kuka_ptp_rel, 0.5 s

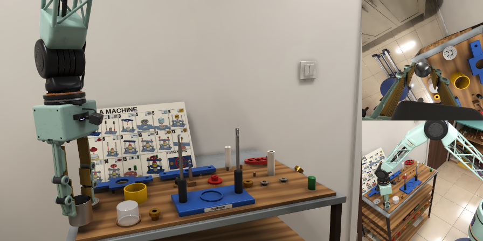R joints -18 48 96 0 36 -28, 820 249 976, 1 0 -100, 71 -71 0, 55. Torso joints 234. Base. Camera 144 268 1270, 90 -41 -18, -42 -90 -6

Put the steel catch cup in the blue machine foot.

PTP_REL {A1 2.20, A2 -5.05, A3 4.40, A4 -0.49, A5 0.74, A6 -2.90}
GRIP(45.7)
